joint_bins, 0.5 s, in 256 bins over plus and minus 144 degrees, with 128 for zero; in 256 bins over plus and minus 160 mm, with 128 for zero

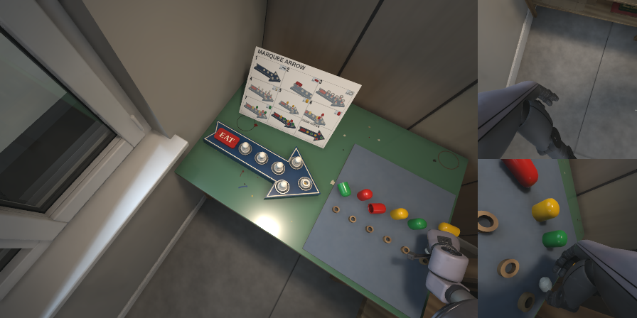R joints -51 43 73 -24 -33 79, 22 -686 853, -44 -35 -83, 77 -62 -15, 34, tips 15 22 124, 23 71 125, 5 72 126, -11 40 66, -27 38 59. L joints -34 0 51 6 -32 0, -168 256 660, -79 -9 -61, -61 -3 79, 96, tips 15 12 123, 26 -105 124, 5 -106 125, -16 -106 122, -40 -102 103. Torso joints 646. Base. Camera 214 -15 1733, 35 -10 -93, -27 -96 0

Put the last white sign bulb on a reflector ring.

132 125 122 125 132 128 61 127 130 129 128 125 129 128 124 128 128 127 129 128 128 129 128 128 128 128 128 128 255 128 128 128 128 128 128 128 128 128 128 128 128 128 128 128 128 128 128 128
